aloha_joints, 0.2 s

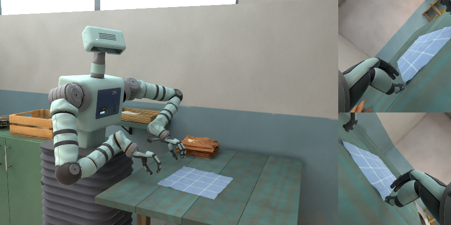R joints 27 32 -67 133 6 -106 102, 364 -47 852, 40 6 -91, 90 15 41, 22, tips 13 22 105, 18 57 106, 3 57 105. L joints 60 71 -104 140 1 -87 137, 382 196 852, 41 -8 -91, -90 17 -41, 22, tips 12 -22 105, 18 -56 105, 3 -57 105. Torso joints 249. Base. Camera 935 -1215 1324, -39 90 -16, 91 40 3
[1.051, 1.244, -1.812, 2.445, 0.011, -1.524, 2.386, 0.27, 0.012, -0.022, 0.105, 0.018, -0.056, 0.105, 0.003, -0.057, 0.105, 0.479, 0.554, -1.175, 2.317, 0.111, -1.849, 1.786, 0.28, 0.013, 0.022, 0.105, 0.018, 0.057, 0.106, 0.003, 0.057, 0.105, 0.249, 0.000, 0.000, 0.000]

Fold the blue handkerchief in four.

[1.053, 1.251, -1.812, 2.452, 0.015, -1.520, 2.382, 0.28, 0.012, -0.021, 0.104, 0.018, -0.056, 0.105, 0.003, -0.056, 0.105, 0.476, 0.554, -1.172, 2.323, 0.112, -1.852, 1.784, 0.28, 0.013, 0.022, 0.105, 0.018, 0.057, 0.105, 0.004, 0.058, 0.105, 0.249, 0.000, 0.000, 0.000]
